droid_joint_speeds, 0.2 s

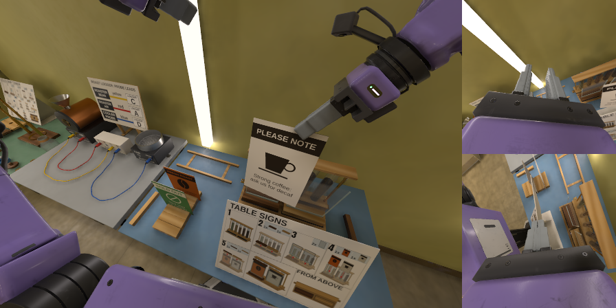R joints 121 47 104 103 101 107 -32, 388 -73 1289, 0 54 -84, 93 -31 -20, 0. L joints 138 51 107 108 -60 -108 -132, 448 168 1459, 90 -16 -40, -38 -74 -56, 30. Torso joints 759. Base. Camera 128 16 1474, 67 14 -73, 20 -98 0

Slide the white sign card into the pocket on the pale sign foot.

[0.02, 0.41, -0.17, -0.14, -0.20, 0.32, -0.96, 1.00, 0.00, 0.00, 0.00, 0.00, 0.00, 0.00, 0.00, 0.68, 0.000, 0.000, 0.000, 0.00]
